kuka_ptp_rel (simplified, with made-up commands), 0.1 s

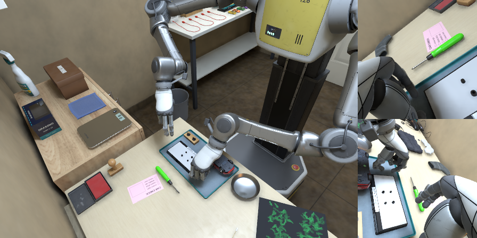R joints 57 62 -82 118 44 -38 37, 587 -161 132, 0 0 -100, 67 75 0, 95, tips 9 -5 134, 26 106 135, 7 107 136, -11 43 71. L joints 34 24 -63 98 5 -79 75, 611 53 29, 0 0 -100, -100 -4 0, 13, tips 16 -30 122, 18 -71 124, 7 -47 80, -11 -43 71. Torso joints 768. Base. Camera 919 392 777, -40 -59 -70, -77 63 -8

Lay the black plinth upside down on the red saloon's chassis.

R: GRIP(94.9)
L: PTP_REL {A1 -1.02, A2 1.40, A3 2.70, A4 3.08, A5 2.41, A6 0.13, A7 0.24}
L: GRIP(12.8)
